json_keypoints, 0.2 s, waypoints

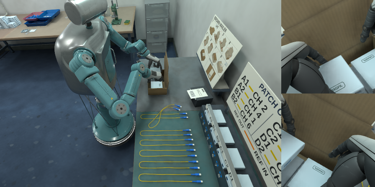R 457 -67 896, 3 31 -95, 100 2 4, 63, tips 15 -7 125, 15 100 126, 7 43 73. L 456 49 894, 4 -31 -95, -100 -1 -4, 61, tips 15 5 125, 15 -96 126, 6 -45 63. Base. Camera 416 -858 1621, -7 68 -73, 100 2 -7
{"right": {"points": [453.7, -104.5, 1010.0, 415.8, -67.9, 894.4, 499.2, -66.6, 897.6], "thumb": [15.1, -7.1, 124.5], "index": [15.0, 99.6, 125.6], "middle": [6.5, 43.0, 72.6]}, "left": {"points": [451.2, 86.6, 1008.1, 415.5, 48.6, 892.8, 496.1, 49.7, 895.7], "thumb": [14.8, 5.0, 125.0], "index": [14.7, -95.8, 125.7], "middle": [6.3, -45.3, 62.8]}, "base": [0.0, 0.0, 0.000]}

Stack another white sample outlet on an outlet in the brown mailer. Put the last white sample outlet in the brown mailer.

{"right": {"points": [449.0, -110.9, 1021.4, 410.5, -74.4, 905.8, 494.6, -73.1, 908.8], "thumb": [15.2, -7.1, 124.6], "index": [15.0, 100.4, 125.7], "middle": [6.5, 43.3, 73.8]}, "left": {"points": [446.3, 93.0, 1019.4, 411.7, 55.3, 904.0, 489.7, 56.3, 906.7], "thumb": [15.0, 3.4, 125.3], "index": [15.7, -94.8, 126.2], "middle": [6.3, -45.4, 62.8]}, "base": [0.1, -0.1, 0.000]}
